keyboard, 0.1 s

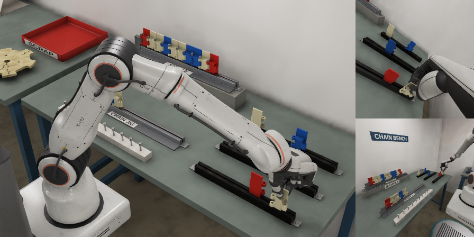R 285 994 989, 3 100 4, 67 -5 74, 0, tips 21 55 176, 33 75 177, 9 75 178, -14 58 88, -30 57 79. Base. Camera 1097, -1 60 80, 100 2 0

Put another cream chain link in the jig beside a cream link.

> r3 ring 0 1 -2 little -1 0 -1
